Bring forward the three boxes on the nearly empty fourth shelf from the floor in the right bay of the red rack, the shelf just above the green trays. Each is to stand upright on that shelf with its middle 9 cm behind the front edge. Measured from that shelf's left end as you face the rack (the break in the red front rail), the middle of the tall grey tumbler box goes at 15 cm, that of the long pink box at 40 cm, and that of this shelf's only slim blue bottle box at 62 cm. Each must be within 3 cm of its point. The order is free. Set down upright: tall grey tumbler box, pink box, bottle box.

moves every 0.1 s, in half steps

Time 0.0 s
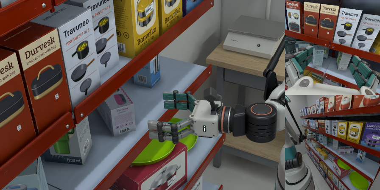C534 R499664473405507530531503595120e626582501

R504498501
R504502501
R504510501e498514499
R504524501e503530503
R504536501e500540500
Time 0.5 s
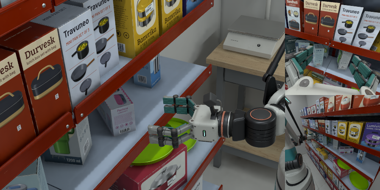C534 R499669473405507531531503595120e626585501

R504544501e490540492
R504548501e485540489
R504542501e493540496
R504538501e500540500
R506536502e500540500
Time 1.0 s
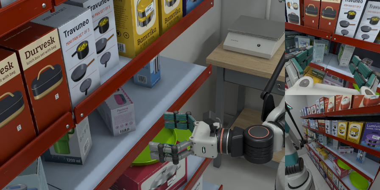C534 R499680473405507531531503595120e624596500

R506536502e502540501
R504536501e502540501
R504538501e498540499
R504538501e498540499
R504536501e500540500
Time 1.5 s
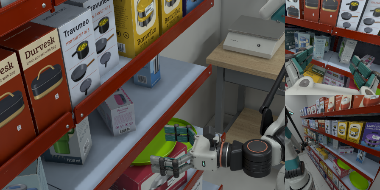C534 R499693473405507531531503595120e624607500

R504534501e502540501
R504530501e507540504
R504520501e515538511
R504508501e510522508
hold
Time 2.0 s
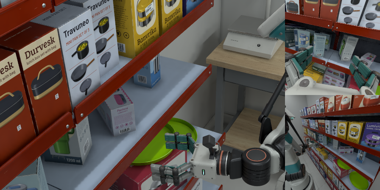C534 R499699473405507531531503595120e627617502

hold
hold
hold
R502498513
R496498530499504502500
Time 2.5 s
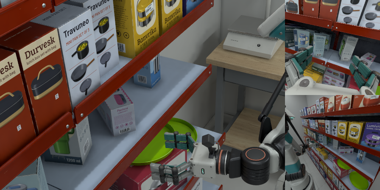C534 R499699475405507531531503595120e627617502

R492500556499506502500
R487500580499508502500
R491500598501510503500
R495500608501512503500
R500500609501512503500
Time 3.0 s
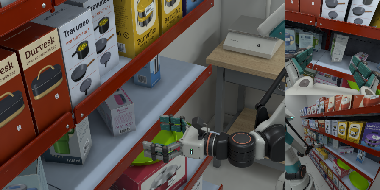C534 R495700499408505539539504592120e629617500

R508500610501514503500
R517500609501514503500
R522500606501514503500
R529502606501514503500
R533502605501514503500
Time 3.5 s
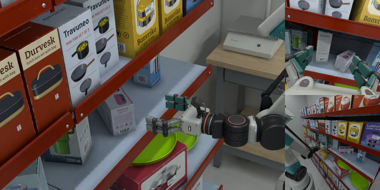C534 R500701529413503549549503587120e631617496

R540502603501514503500
R547500601501514503500
R551500601502514501500
R555502598502514501500
R558502594502514501500
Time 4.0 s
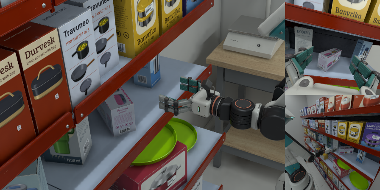C534 R512702556418501558558503582120e630617492

R560500593502514501500
R564500594502514501500
R565500592502514501500
R563502592500512500500
R563500592502510501500
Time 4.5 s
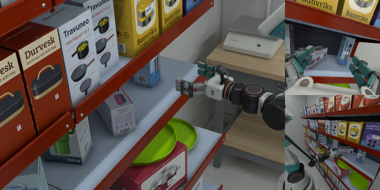C534 R529702581424500565565502576120e625616490

R558500594502510501500
R551500596501508498500
R539502601501504498500
R525504605
R503506606500496500500
